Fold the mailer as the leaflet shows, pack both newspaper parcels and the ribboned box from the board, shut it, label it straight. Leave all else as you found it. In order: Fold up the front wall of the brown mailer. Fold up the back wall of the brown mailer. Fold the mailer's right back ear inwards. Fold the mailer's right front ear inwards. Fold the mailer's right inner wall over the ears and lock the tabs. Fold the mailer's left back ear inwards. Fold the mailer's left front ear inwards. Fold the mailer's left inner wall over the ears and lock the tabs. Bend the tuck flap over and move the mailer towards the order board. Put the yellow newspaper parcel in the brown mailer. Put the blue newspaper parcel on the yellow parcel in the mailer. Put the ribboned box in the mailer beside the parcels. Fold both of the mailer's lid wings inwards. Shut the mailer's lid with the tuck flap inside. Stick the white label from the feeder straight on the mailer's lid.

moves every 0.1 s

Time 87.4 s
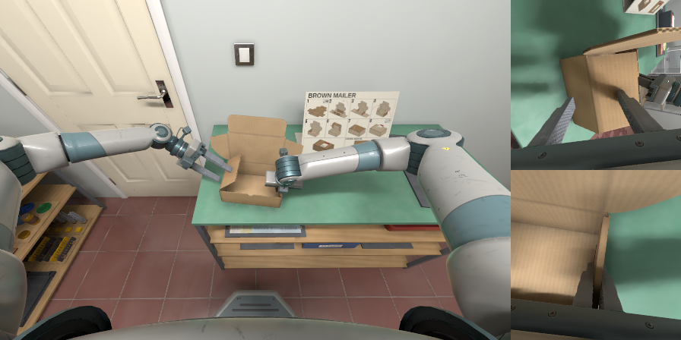C550 R525665359503593537599501489009e604578327 L470644363574567490566426492081e367568311 E500550

L516506500506498522500
L511508503508497524497e530450529
L507508504509496524500e535447529
L505508505510496523497
L503509504511496523500e542455526
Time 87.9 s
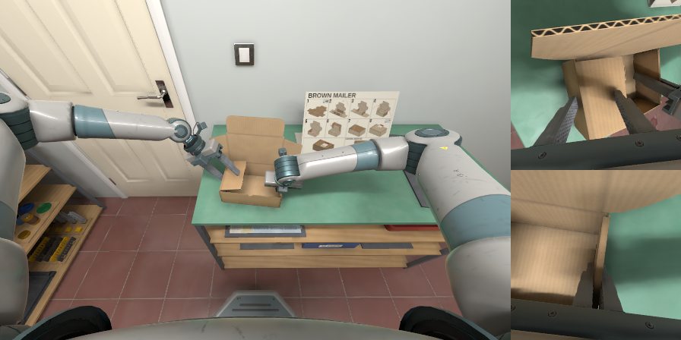C550 R525665359504593536599500489009e603578327 L474647364550586500586450489070e378549321 E500550

L502510503512496522497e541466523
L501513502513497522500e537482520
L500515501513497521496e533497518
L498520500514497520500e529514516
L498525500515497518493e524527514
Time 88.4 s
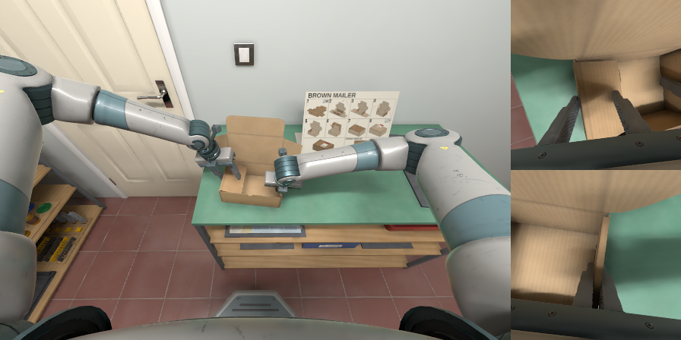C550 R525665359504593537599500489009e603578327 L474652364523596517597479487063e391541329 E500550

L495531500515498517500e523533513
L495534500514499514483e523534512
R500506497 L494527501510499510500
L500520499506500505497
L498512500
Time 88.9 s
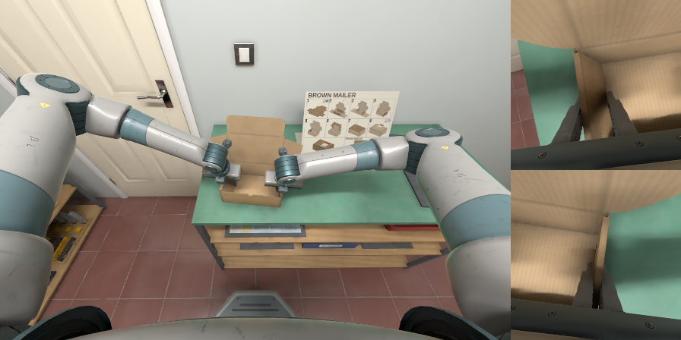C550 R525664359504593537599500489009e603578328 L472662365504594534599500487039e399551333 E500550

L496506500500500500490
L494503500499500499490
L494503499499500500490
L493502499499501500490
L493502499499501501490
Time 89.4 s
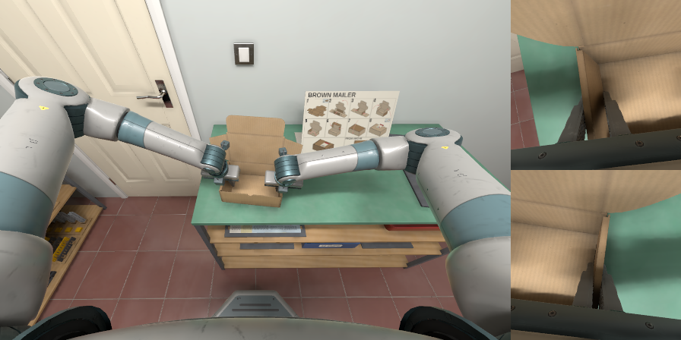C550 R525664359504593537599500489009e603578328 L470662365505594534599499488028e397552332 E500550

L494502499500501502490
L495502499500500502490
L496501499500500502490
L497501499500500502490
L498501499500501502491
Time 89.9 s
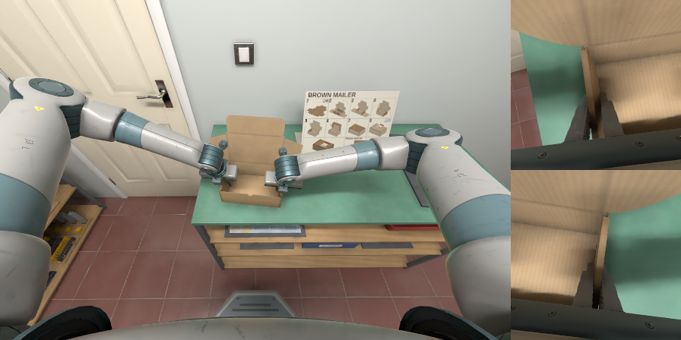C550 R525664359504593537599500489009e603577327 L469662365505594534599499488016e395552332 E500550

L499501499500501502492
L500501499499501501493
L501501499499501501495
L502501499499501500495
hold
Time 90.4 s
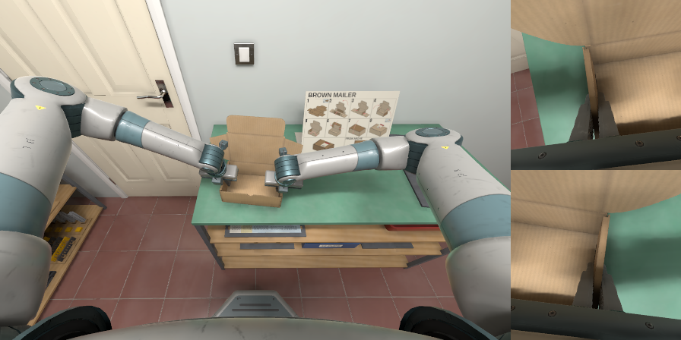C550 R525664359505593537599500489009e603577327 L468662365504594534599501488009e396551332 E500550

L502502498
L502507498
L502513498
L502519498
L502525498e506517502
L502526498
L502523498
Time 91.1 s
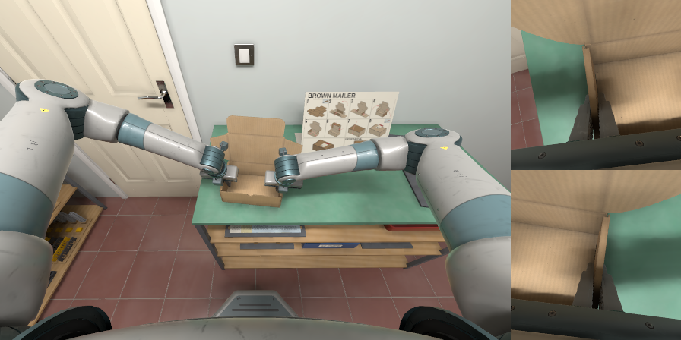C550 R525665360504593536599500489009e603578328 L468664367504594535599500488010e396553333 E500550

L502514498e499516499
L502505498e490517495
L502503498e493516496
Le495513497
hold
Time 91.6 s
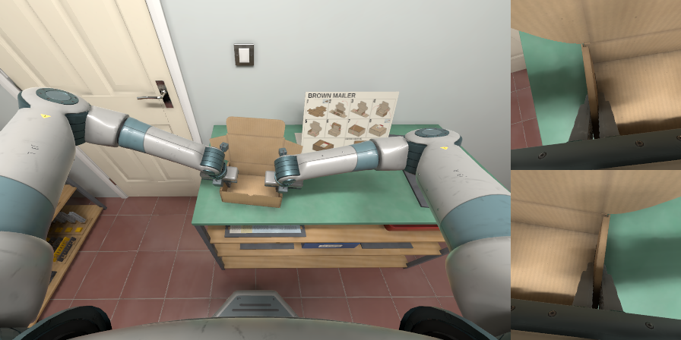C550 R525665359505593536599500489009e603578328 L468665366504594534599501488009e395557332 E500550

hold
hold
hold
L502503498500501499513
hold
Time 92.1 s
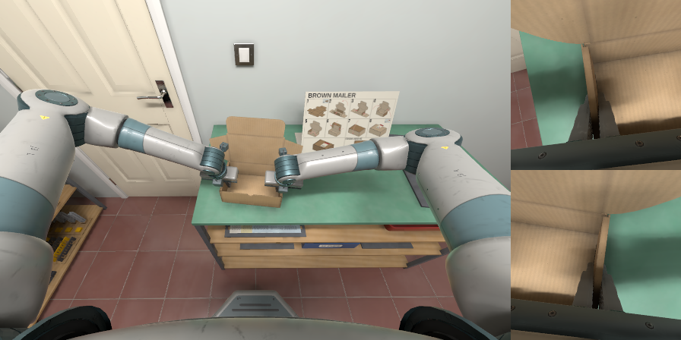C550 R525665359505593536599500489009e603578327 L468665365504594534599501488021e394557331 E500550

hold
hold
L501490498499500501500
L500468497e499476501
L500444497500499502500e497458499
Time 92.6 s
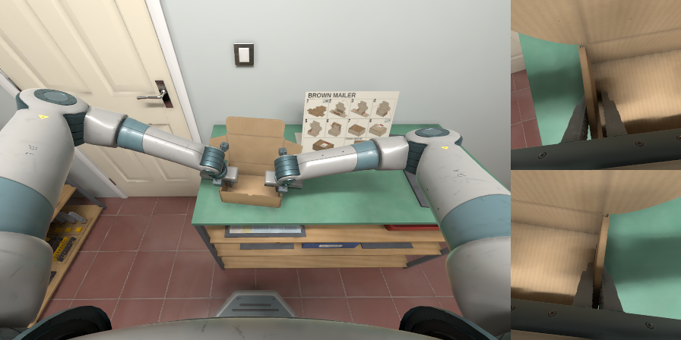C550 R525665359504593536599500489009e603578327 L469662365504594534599501487022e394555331 E500550

L499429496500499503500e496448497
L495436495500498506500e501452498
L489457495501497510500e511464502
L486480496501496511500
L489497498
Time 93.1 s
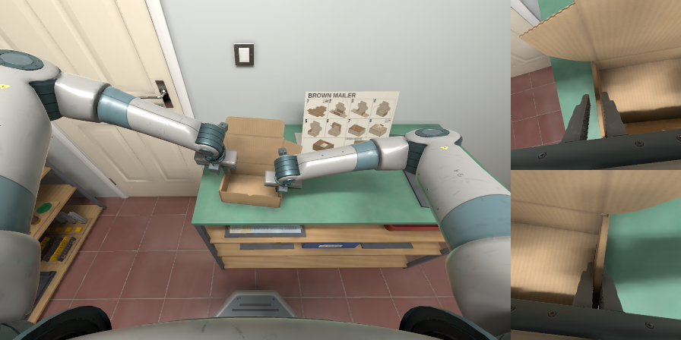C550 R525665359504593536599500489009e603578327 L466642363495593535599509490022e395539331 E500550

L494507499500498505500
L498513500
L499516500
L500518500
L499517499
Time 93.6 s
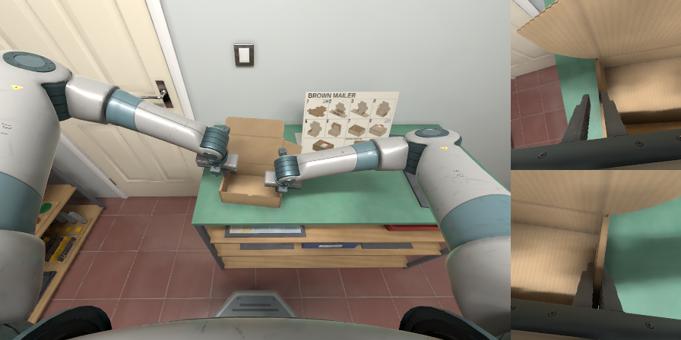C550 R525665359504593536599500489009e603578328 L465645364491593535599513492022e397541332 E500550

hold
L498517499
hold
hold
L499495500
L500473500498503501497e498477496
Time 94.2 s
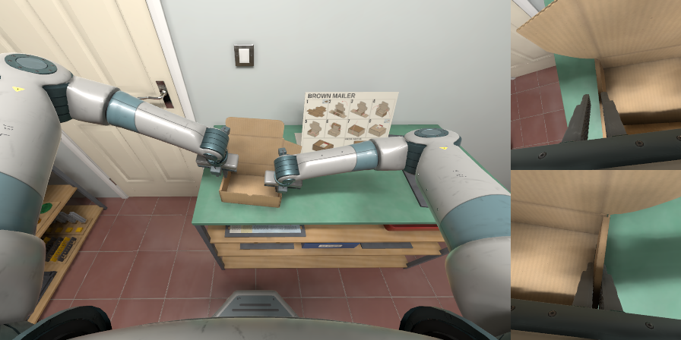C550 R525665360504593536599500489009e603578328 L465645364491593536599513492022e397542333 E500550

L504451501496512502497e494458491
L509432501493524503500
L513426499490532504497
L516427500489537504494
L517429501488538504500
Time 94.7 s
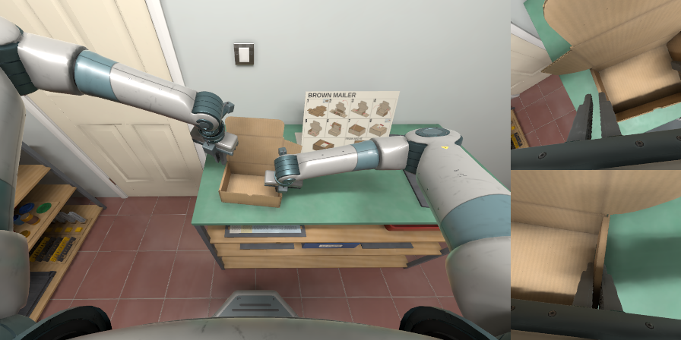C550 R525665359504593536599500489009e603578327 L468622364497596529592515462013e395523327 E500550

L517432502488539504500
L517436504488539505500e509473494
L518441507489540505487e514480499
L520448511490541505500e521486504
L521455514491541504500e523492507
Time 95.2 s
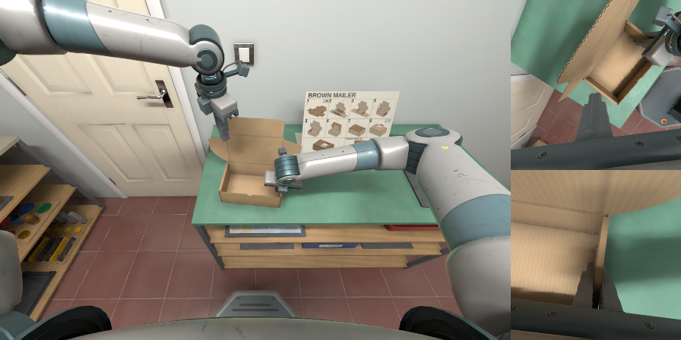C550 R525665359504593536599500489009e603578327 L475597366501599514559510420000e397513325 E500550

L522461517492542504500
L522467519493541503500
L522473521493540503500
L521480524494538503500
L518491528496531503500
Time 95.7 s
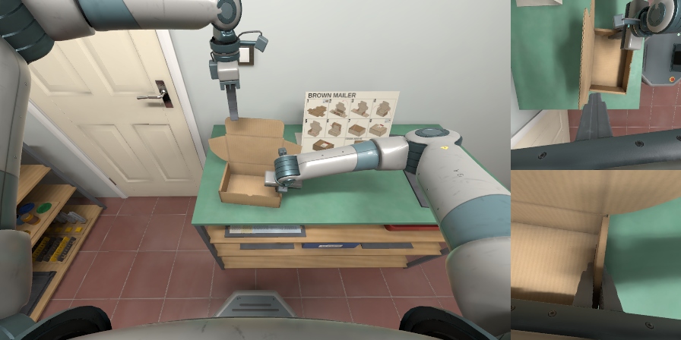C550 R525665359504593536599500489009e603578327 L482585373501600503513503401000e409513329 E500550

L515502530498523502500e535513514
L509506523500514501500
L504505514
hold
hold
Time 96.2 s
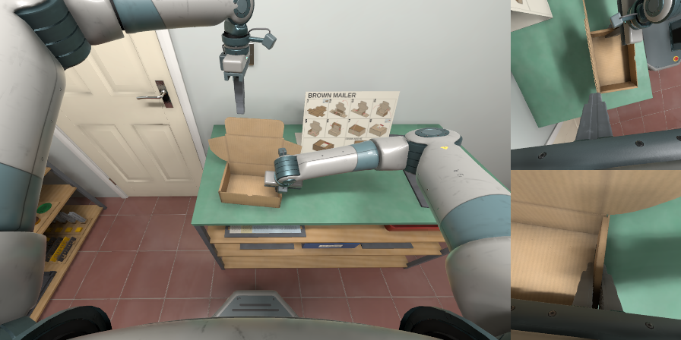C550 R525665359504593536599500489009e603578327 L487585382500600500487500401000e418516332 E500550

hold
hold
hold
hold
L499500499
hold
